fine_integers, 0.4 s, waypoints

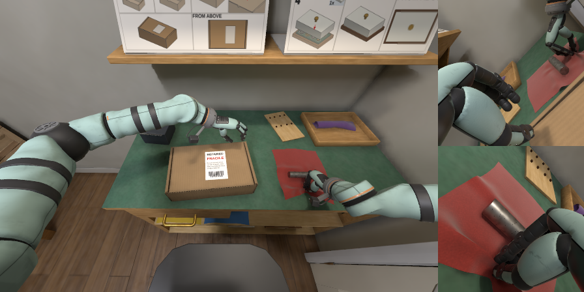R 374 -327 15, 3 0 -100, 100 -7 3, 0, tips 12 27 104, 18 36 103, 5 37 105. L 495 -62 144, 2 -39 -92, -3 92 -39, 29, tips 12 -19 104, 18 -60 105, 3 -60 105. Base. Head 0 43. Camera 154 -1 538, 62 0 -79, 0 -100 0
37445,-32723,1476,22817,21277,372,0,1171,2694,10416,1773,3591,10326,464,3729,10468,49548,-6204,14411,-559,30693,-6241,2853,1245,-1893,10425,1780,-5996,10499,307,-6018,10490,0,0,0,9,7508

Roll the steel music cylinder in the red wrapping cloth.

37628,-32710,2552,22915,21455,83,0,1438,4561,9752,1538,2571,9811,409,3182,10107,49538,-6211,14412,-556,30685,-6263,2879,1257,-1949,10428,1778,-5938,10496,309,-6023,10486,2,-10,2,-14,7497
